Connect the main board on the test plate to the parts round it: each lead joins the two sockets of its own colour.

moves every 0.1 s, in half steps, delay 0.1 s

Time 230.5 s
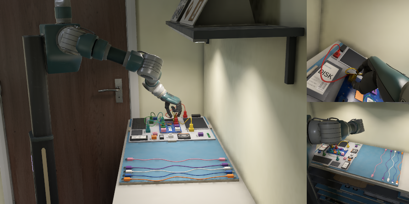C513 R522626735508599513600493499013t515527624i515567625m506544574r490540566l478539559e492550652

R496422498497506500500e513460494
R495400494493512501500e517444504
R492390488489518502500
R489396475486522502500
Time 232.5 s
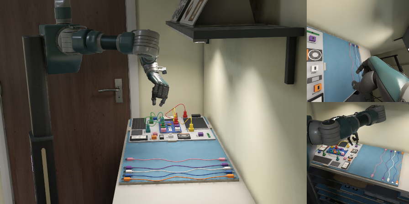C513 R498592659474593472567497426013t515527624i515567625m506544574r490540566l479539559e488522614

R469500396489530518500
R469502396491530516500
R469506396491530516500
R467512395491530516500e448482442
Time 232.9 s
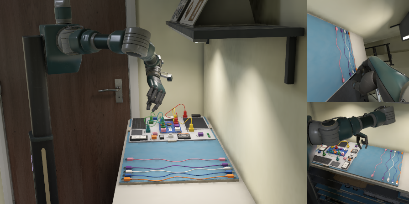C513 R491592637457586473550498413013t515527624i515567625m506544574r490540566l479539559e479519600

R469520396493528517500
R469526399495528515500
R466536399495526515500
R468540402495524515500
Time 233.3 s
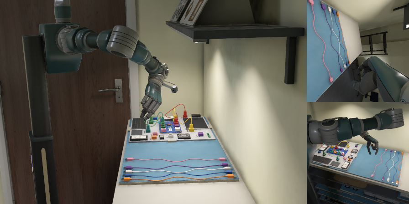C513 R485596616442579481530499405013t515527624i515567625m506544574r490540566l479539559e467519588

R471548405496524514500
R472556409496524514500
R472562412498522513500e479520489
R473566416499520511500e486522494
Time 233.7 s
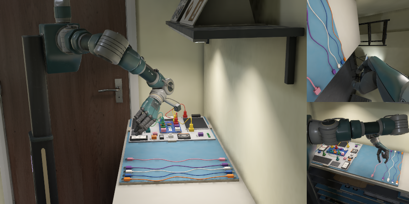C513 R478606596431572491513499401013t515527624i515567625m506544574r490540566l479539559e459522582

R473566425500514508500e497522500
R477562435e504518504
R481554449e504516504
R485546460
